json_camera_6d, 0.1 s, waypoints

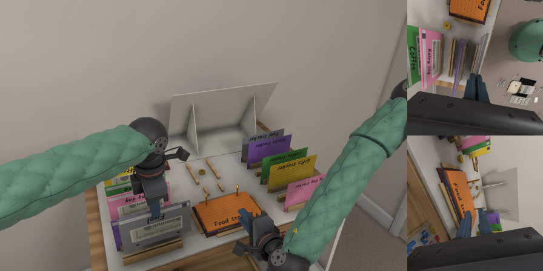R 112 228 853, -36 -28 89, -8 -94 -33, 16. L -117 181 733, 0 84 54, 37 50 -78, 3. Base. Camera 702, -1 -86 -52
{"right": {"position": [0.112, 0.228, 0.853], "rotation": [-0.931, 0.191, -0.313, -0.081, -0.940, -0.332], "gripper": 0.016}, "left": {"position": [-0.117, 0.181, 0.733], "rotation": [0.929, -0.197, 0.313, 0.369, 0.501, -0.782], "gripper": 0.003}, "base": [0.000, 0.000, 0.000]}

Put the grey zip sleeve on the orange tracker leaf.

{"right": {"position": [0.131, 0.193, 0.835], "rotation": [-0.930, 0.195, -0.311, -0.125, -0.965, -0.231], "gripper": 0.016}, "left": {"position": [-0.086, 0.139, 0.714], "rotation": [0.929, -0.196, 0.314, 0.369, 0.552, -0.748], "gripper": 0.000}, "base": [0.000, 0.000, 0.000]}
